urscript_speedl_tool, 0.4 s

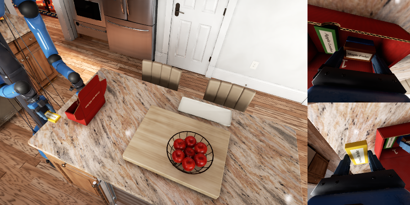R -628 965 739, 39 91 -16, 37 0 93, 54. L -440 1071 951, 30 95 -12, 38 0 93, 83. Base. Camera 1123, 3 75 67, 100 -4 0

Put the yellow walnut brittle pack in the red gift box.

speedl(in_tool([0.000, 0.000, 0.000, 0.00, 0.00, 0.00]), a=5) # right
rq_move(114) # right
speedl(in_tool([0.001, 0.000, 0.001, 0.00, 0.00, 0.00]), a=5) # left
rq_move(0) # left
set_base([0.000, 0.000, 0.000])
